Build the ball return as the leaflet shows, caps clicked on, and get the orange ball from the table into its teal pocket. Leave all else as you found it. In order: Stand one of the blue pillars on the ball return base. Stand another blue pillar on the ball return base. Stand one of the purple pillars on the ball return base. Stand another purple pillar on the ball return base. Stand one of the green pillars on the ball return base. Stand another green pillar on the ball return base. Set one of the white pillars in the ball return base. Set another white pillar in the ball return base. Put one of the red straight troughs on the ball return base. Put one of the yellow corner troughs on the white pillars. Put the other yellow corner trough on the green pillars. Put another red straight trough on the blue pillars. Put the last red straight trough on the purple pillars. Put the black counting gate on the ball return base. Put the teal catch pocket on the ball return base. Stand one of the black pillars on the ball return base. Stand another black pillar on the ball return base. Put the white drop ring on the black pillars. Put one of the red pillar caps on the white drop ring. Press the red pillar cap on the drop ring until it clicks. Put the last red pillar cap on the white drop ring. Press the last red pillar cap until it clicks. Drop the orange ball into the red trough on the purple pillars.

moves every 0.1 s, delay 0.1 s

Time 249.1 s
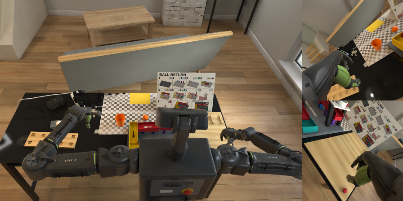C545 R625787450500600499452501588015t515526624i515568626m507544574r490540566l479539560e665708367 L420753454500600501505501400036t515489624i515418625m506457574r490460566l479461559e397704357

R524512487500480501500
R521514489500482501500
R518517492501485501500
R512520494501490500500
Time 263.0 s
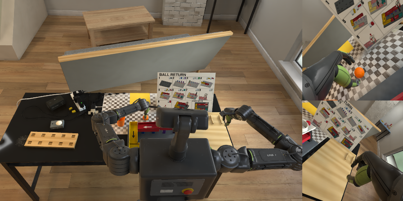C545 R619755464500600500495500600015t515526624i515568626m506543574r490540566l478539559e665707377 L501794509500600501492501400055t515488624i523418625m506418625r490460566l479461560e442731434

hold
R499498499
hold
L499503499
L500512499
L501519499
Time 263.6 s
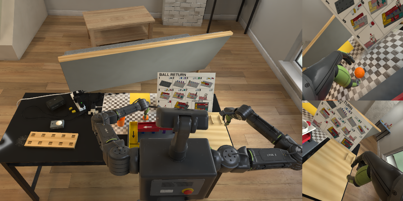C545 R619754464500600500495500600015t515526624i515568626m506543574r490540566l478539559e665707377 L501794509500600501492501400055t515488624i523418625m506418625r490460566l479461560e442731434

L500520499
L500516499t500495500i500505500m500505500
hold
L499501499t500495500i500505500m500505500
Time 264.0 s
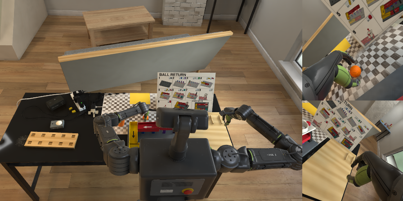C545 R619754465500600500495500600015t515526624i515568626m506543574r490540566l478539559e665707377 L502802509500600500492500400053t515487625i523419625m506419625r490460566l479461560e444735433

Lt500496500i500505500m500505500
Lt500496500i500505500m500505500
Lt500496500i500505500m500505500
Lt500496500i500505500m500505500
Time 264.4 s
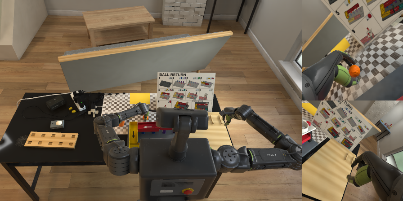C545 R619754464500600500495500600015t515526624i515568626m506543574r490540566l478539559e665707377 L502803509500600501492501400040t515482625i523426625m506426625r490460566l479461560e445736433

Lt500501500i500505500m500501500
Lt500499500i500501500m500501500
Lt500492499i500502499m500503499r500500499l500500499
Lt501486497i500504499m500505498r500500497l501500497
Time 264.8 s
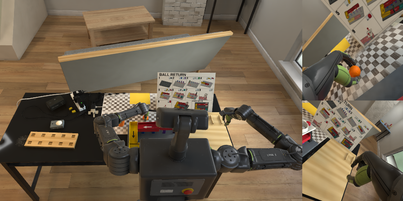C545 R619754464500600500495500600015t515526624i515568626m506543574r490540566l478539559e665707377 L502803509500600501492501400038t515482625i523430626m506428626r490460566l479461560e445736433

Lt501488498i500504499
L500494499t501489498i499505499m500506498r500500497l501499497
L500485499i499506499m500507498r500500497l501500497
L505474496r500500497e497487504
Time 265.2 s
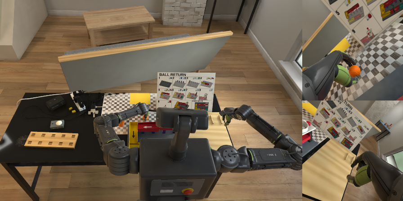C545 R619754464500600500495500600015t515526624i515568626m506543574r490540566l478539559e665707377 L502802509500600501492501400035t515479624i524429625m506428625r490460563l479461557e444735433

L515466490500499500500t501489498r500500497l500500498e499484506
L526460485500498500500e505484509
L537458480500498500500t501488498r500499497l500500498e512485511
L542458476500497500500t501486497i499507498m499507498l500499498
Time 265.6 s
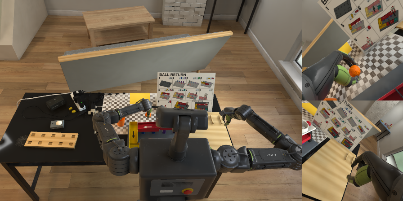C545 R619754464500600500495500600015t515526624i515568626m506543574r490540566l478539559e665707377 L508789506500600501494501400035t515479624i524430625m507428625r491460560l479460554e444729435

L543458475500497500500t501485497m499508498
L543458476500497501500r499499498l500499499
L543457476499497501500m500508498l500499499
L544457475499497500500r499499499e537479514
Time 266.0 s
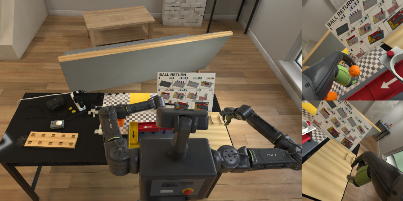C545 R619754464500600500495500600015t515526624i515568626m506543574r490540566l478539559e665707377 L526771496500600502498502400034t515479624i523430625m506429625r490459557l479460552e453724441

L543458475500496500500e539477512
L542462476500496500500r500498499l500499499e541480509
L541472476500497500500e543484506
L533488481500498500500e534494502
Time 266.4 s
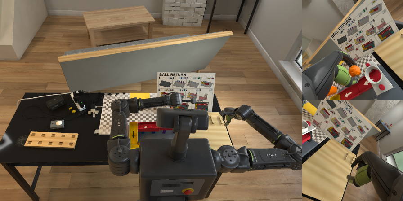C545 R619754464500600500495500600015t515526624i515568626m506543574r490540566l478539559e665707377 L545754485500600502503502400034t515479624i523430625m506429625r490458556l478458551e470715445

L518507489e520504500
L506516495
L500514498
L499506499
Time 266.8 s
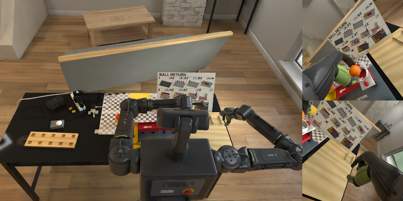C545 R619754464500600500495500600015t515526624i515568626m506543574r490540566l478539559e665707378 L554755479499600501505502400034t515479624i523430625m506429625r490457556l478458551e479715445

hold
hold
hold
hold
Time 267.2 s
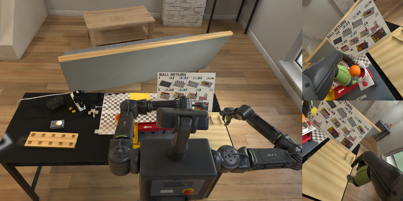C545 R619754464500600500495500600015t515526624i515568626m506543574r490540566l478539559e665707378 L554757479499600501505502400034t515479624i523430625m506429625r490457556l478458551e479716445

L499503499
L499507500
L498510500
L498510500
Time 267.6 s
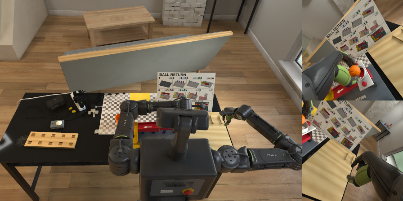C545 R619754464500600500495500600015t515526624i515568626m506543574r490540566l478539559e665707378 L554759480499600502505502400034t515479624i523430625m506429625r490457556l478458551e479717445

L499510499
L499508499t500489498i500505499m500506498
L499504499t500496500i500502500m500502500
Lt500501500i500499500m500499500
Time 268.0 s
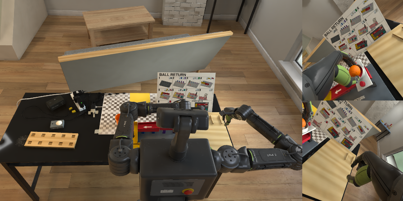C545 R619754464500600500495500600015t515526624i515568626m506543574r490540566l478539559e665707378 L554763480499600501505502400035t515479624i524430625m506429625r490457556l478458551e478720445

Lt500503500i500497500m500497500
L499499499t500505500i500495500m500495500
Lt500510500i500489500m500489500r500502504l500502503
Lt500507500m500491500l500501503
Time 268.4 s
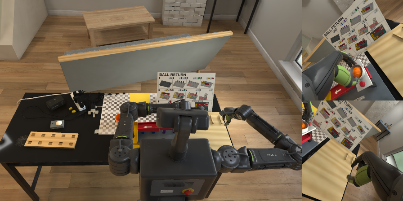C545 R619754464500600500495500600015t515526624i515568626m506543574r490540566l478539559e665707378 L554763480499600502505502400043t515484625i524426625m506425626r490457556l478458551e478720445

Lt500504500m500495500r500502507l501502506
Lr500500504l501501503
Lr500500503
L499497499t500499500r500500502l500500502
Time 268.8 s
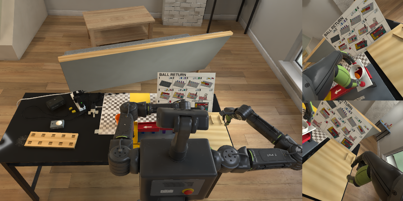C545 R619754464500600500495500600015t515526624i515568626m506543574r490540566l478539559e665707378 L554763480499600502505502400057t515489625i524418625m506418626r490459562l478460556e478720445

L499487499r500500502
L498475499r500500502
L490468497r500500502l500500502
L478468496e484481502
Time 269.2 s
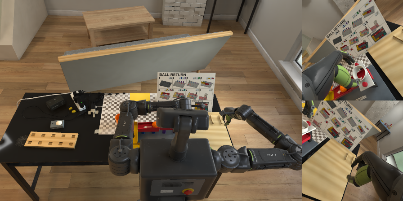C545 R619754464500600500495500600015t515526624i515568626m506543574r490540566l478539559e665707378 L554757480500600502505502400056t515489625i524418625m506418626r490459565l478460558e478717445

L460476494r500501501
L446486491l501501501
L439492489
L438493489
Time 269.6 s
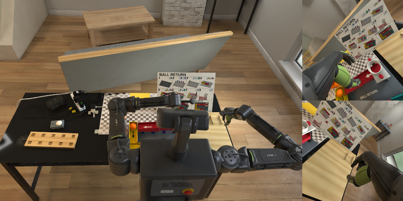C545 R619754464500600500495500600015t515526624i515568626m506543574r490540566l478539559e665707378 L535748477500600502505502400056t515489625i524418625m506418626r490460566l479461560e464713445

L440493489e446496480
L443494490
L451498491
L462504493
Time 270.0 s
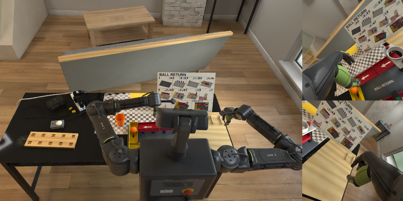C545 R619754464500600500495500600015t515526624i515568626m506543574r490540566l478539559e665707377 L510746474500600502505502400056t515489625i524418625m506418626r490460566l479461560e439712437

L476511496
L488516498
L496512499
hold
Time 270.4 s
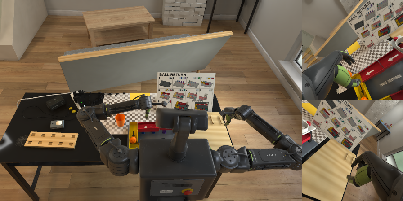C545 R619754464500600500495500600015t515526624i515568626m506543574r490540566l478539559e665707377 L502751473499600501505502400056t515489625i524418625m506418626r490460566l479461560e429715430

hold
hold
hold
hold
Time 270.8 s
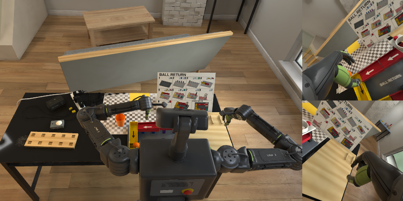C545 R619754464500600500495500600015t515526624i515568626m506543574r490540566l478539559e665707377 L502751473499600502505502400056t515489625i524418625m506418626r490460566l479461560e429716430

hold
hold
hold
hold
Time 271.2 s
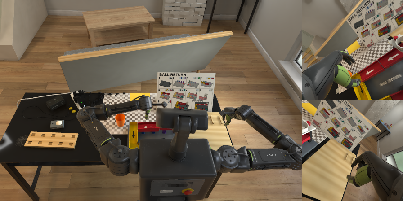C545 R619754465500600500495500600015t515526624i515568626m506543574r490540566l478539559e665707377 L502751473499600501505502400056t515489625i524418625m506418626r490460566l479461560e429716430

hold
hold
hold
hold
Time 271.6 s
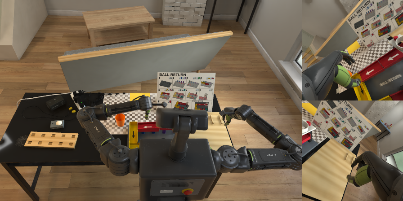C545 R619754464500600500495500600015t515526624i515568626m506543574r490540566l478539559e665707377 L502751473499600502505502400056t515489625i524418625m506418626r490460566l479461560e429716430

hold
hold
hold
hold
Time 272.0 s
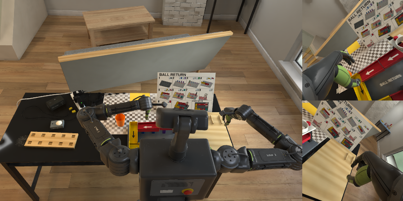C545 R619754464500600500495500600015t515526624i515568626m506543574r490540566l478539559e665707377 L502751473499600502505502400056t515489625i524418625m506418626r490460566l479461560e429716430

hold
hold
hold
hold
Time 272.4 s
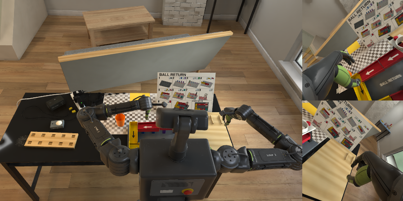C545 R619754465500600500495500600015t515526624i515568626m506543574r490540566l478539559e665707377 L502751473499600501505502400056t515489625i524418625m506418626r490460566l479461560e429716430

hold
hold
hold
hold
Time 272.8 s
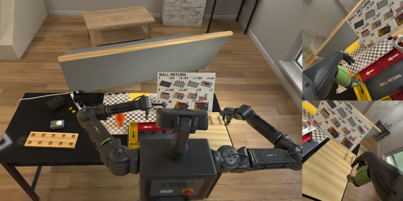C545 R619754464500600500495500600015t515526624i515568626m506543574r490540566l478539559e665707377 L502751473499600502505502400056t515489625i524418625m506418626r490460566l479461560e429716430

done
